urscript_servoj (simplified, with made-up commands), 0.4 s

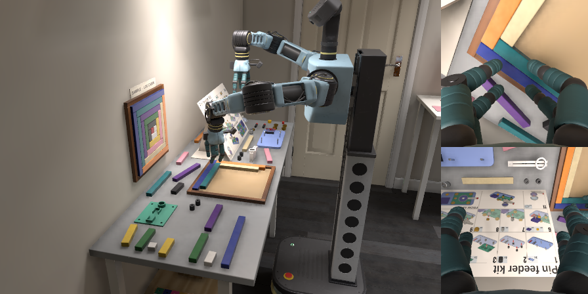R joints 112 26 -88 101 111 -97 -13, 410 -43 305, 0 0 -100, 0 100 0, 112, tips 19 -66 131, 19 66 131, -19 66 131, -19 -66 131. L joints 99 53 -117 107 91 -59 -4, 474 196 74, 10 -16 -98, -55 81 -19, 28, tips 18 22 131, 19 -22 131, -19 -22 131, -19 22 131. Torso joints 694. Base. Camera 93 1489 675, 24 -89 -38, -97 -26 -1
right: servoj([1.9500, 0.4479, -1.5420, 1.7556, 1.9422, -1.6948, -0.2353])
right: rq_move(0)
right: set_thumb([0.019, -0.066, 0.131])
right: set_index([0.019, 0.066, 0.131])
right: set_middle([-0.019, 0.066, 0.131])
right: set_ring([-0.019, -0.066, 0.131])
left: servoj([1.7201, 0.9307, -2.0344, 1.8654, 1.5812, -1.0242, -0.0727])
left: rq_move(191)
left: set_thumb([0.018, 0.022, 0.131])
left: set_index([0.019, -0.022, 0.131])
left: set_middle([-0.019, -0.022, 0.131])
left: set_ring([-0.019, 0.022, 0.131])
set_torso([0.694])
set_base([0.000, 0.000, 0.0000])

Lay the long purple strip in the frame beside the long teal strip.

right: servoj([1.9485, 0.4491, -1.5427, 1.7590, 1.9414, -1.6925, -0.2336])
left: servoj([1.6594, 0.6328, -2.0045, 1.3077, 1.7367, -1.1904, 0.2064])
left: set_thumb([0.018, 0.021, 0.131])
left: set_middle([-0.019, -0.021, 0.131])
set_torso([0.696])
